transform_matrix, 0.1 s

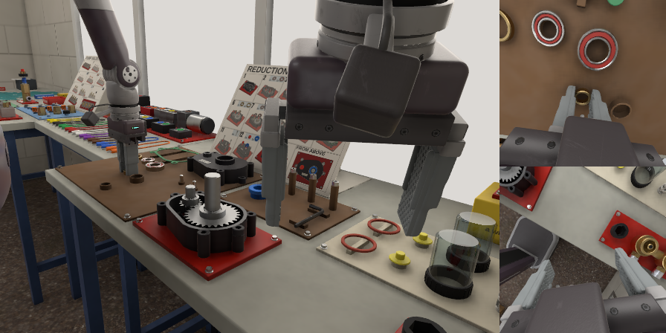R 309 -430 1057, 23 19 -95, 65 -76 0, 94. L 433 226 899, 0 0 -100, 1 -100 0, 24. Base. Camera 82 -561 1168, 66 69 -30, 73 -69 3
right matrix: 0.723 0.652 0.229 0.309 0.623 -0.758 0.194 -0.430 0.300 0.002 -0.954 1.057; gripper: 0.094
left matrix: 1.000 0.009 -0.005 0.433 0.009 -1.000 0.000 0.226 -0.005 0.000 -1.000 0.899; gripper: 0.024
base: 0.000 0.000 0.000

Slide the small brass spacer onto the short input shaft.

left matrix: 1.000 0.009 -0.004 0.433 0.009 -1.000 0.000 0.224 -0.004 0.000 -1.000 0.910; gripper: 0.000
